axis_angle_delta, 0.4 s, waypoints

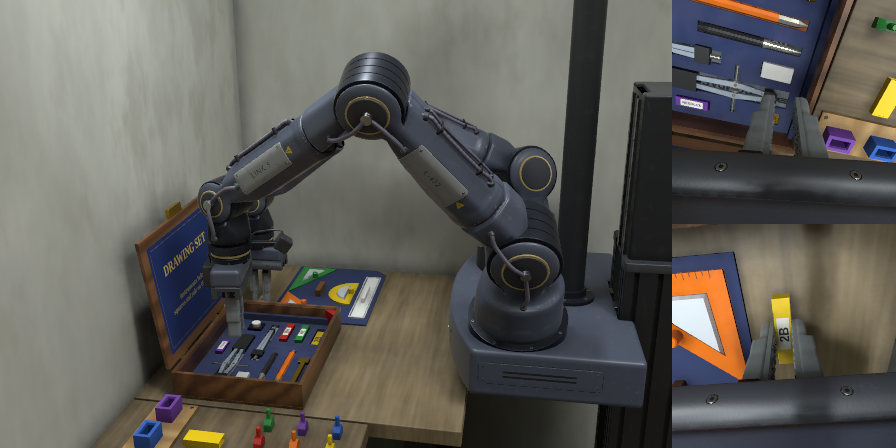R 586 -99 17, -1 0 -100, 100 0 -1, 13. L 517 236 121, 0 0 -100, -16 99 0, 16. Base. Camera 92 1321 695, 21 -92 -33, -98 -22 -3

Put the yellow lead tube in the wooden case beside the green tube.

right position: -0.5 0.5 4.5; rotation: 0.57 -0.81 -0.11 0.1; gripper: 0.8
base: 0.0 0.0 0.0
